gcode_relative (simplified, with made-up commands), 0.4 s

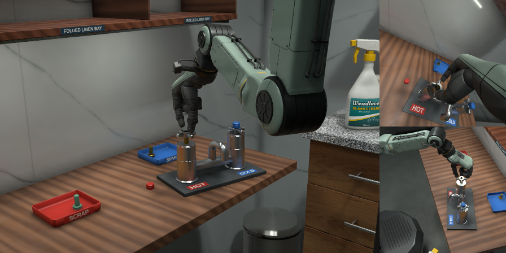R 472 -297 173, 0 0 -100, 83 -55 0, 17, tips 20 31 148, 21 82 150, 8 52 89, -13 48 80. Camera -122 720 517, 48 -83 -29, -87 -49 -1

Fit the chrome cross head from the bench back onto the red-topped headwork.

G91 G1 X-0.1 Y0.4 Z0.3 A-0.2 B0.0 C4.7 S17.3
